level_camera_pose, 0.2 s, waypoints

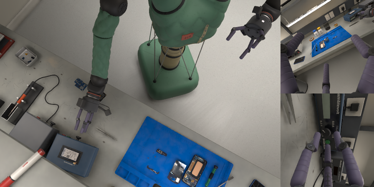R -261 981 149, -32 23 -92, 40 -84 -36, 34. L 386 726 418, -65 9 -76, -76 -3 65, 102. Camera 1025, 1 95 31, 100 -1 0
R435745287468523408540416464034 L596681354435509424424497565102

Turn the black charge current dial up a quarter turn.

R433747283468524408540416464034
